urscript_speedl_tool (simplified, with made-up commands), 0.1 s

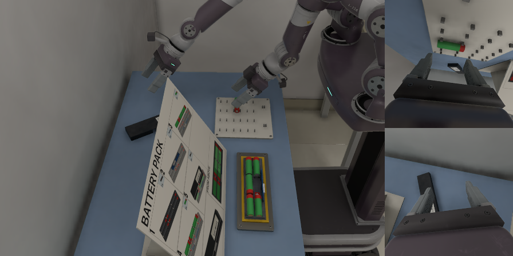R -174 779 1027, -65 73 -23, -33 0 94, 78. L 118 837 1007, -66 75 5, -7 0 -100, 77. Camera 896, -3 70 71, 100 4 0

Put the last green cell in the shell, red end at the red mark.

right: speedl(in_tool([0.000, 0.000, 0.000, 0.00, 0.00, 0.00]), a=5)
right: rq_move(44)
left: speedl(in_tool([0.040, 0.007, 0.028, 0.02, -0.07, -0.02]), a=5)
left: rq_move(47)
